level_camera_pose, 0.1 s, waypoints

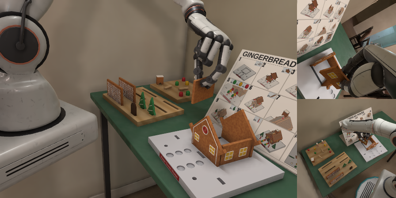R 167 194 644, -25 92 -30, 65 -7 -75, 3, tips 21 54 176, 34 78 178, 8 79 178, -14 60 80, -31 59 72. Base. Camera 1181, 1 37 93, 100 -3 0
R542548411475592470565493425003t500500500i500500500m500500500r500500500l500500500 B500500500

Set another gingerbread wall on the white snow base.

R545552405470592474552493415000t502516495i498492497m500493497l501500500 B501500500
